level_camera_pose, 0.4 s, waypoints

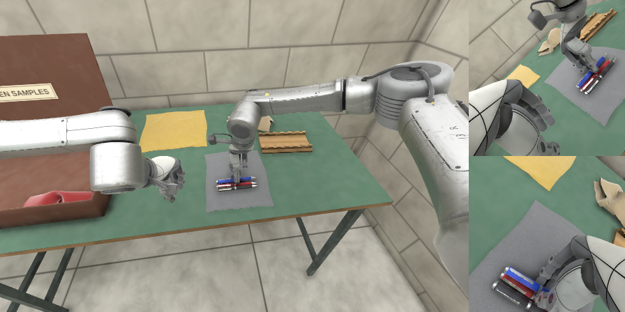R 8 529 452, 4 91 -42, -9 42 90, 8, tips 16 37 134, 26 61 136, 7 62 135, -11 47 60. L -163 459 344, 0 100 1, -16 1 -99, 25, tips 15 -30 135, 25 -71 135, 7 -71 135, -11 -72 131. Base. Camera 1373, 0 69 73, 100 0 0
R502632363504591458491542590008t500500500i500500500m500500500r500500500 L459615336500600501484501401025t500500500i500500500m500500500r500500500 B500500500

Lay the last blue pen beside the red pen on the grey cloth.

R502632363504590457492543590011t500497500i500501500m500501500
